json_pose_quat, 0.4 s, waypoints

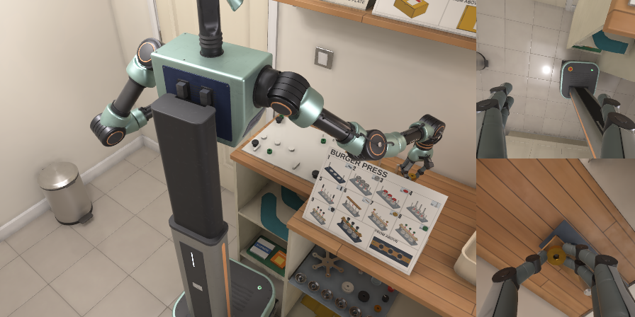R 479 -606 115, 0 0 -100, -63 78 0, 21, tips 0 -20 146, 12 18 146, -12 18 147. L 215 281 127, 0 0 -100, 0 -100 0, 126, tips 0 75 145, 12 -74 147, -12 -74 147. Base. Camera -807 -619 1203, 63 40 -66, 51 -86 -3
{"right": {"position": [0.479, -0.606, 0.115], "rotation": [0.000, 0.334, -0.943, -0.002], "gripper": 0.021, "thumb": [0.000, -0.020, 0.146], "index": [0.012, 0.018, 0.146], "middle": [-0.012, 0.018, 0.147]}, "left": {"position": [0.215, 0.281, 0.127], "rotation": [0.000, -1.000, 0.000, -0.001], "gripper": 0.126, "thumb": [0.000, 0.075, 0.145], "index": [0.012, -0.074, 0.147], "middle": [-0.012, -0.074, 0.147]}, "base": [0.000, 0.000, 0.000]}

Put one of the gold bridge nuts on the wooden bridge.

{"right": {"position": [0.476, -0.606, 0.115], "rotation": [0.002, -0.021, -1.000, 0.003], "gripper": 0.007, "thumb": [0.000, -0.007, 0.141], "index": [0.012, 0.010, 0.144], "middle": [-0.012, 0.007, 0.143]}, "left": {"position": [0.215, 0.282, 0.127], "rotation": [-0.001, -1.000, 0.000, -0.002]}, "base": [0.000, 0.001, 0.000]}
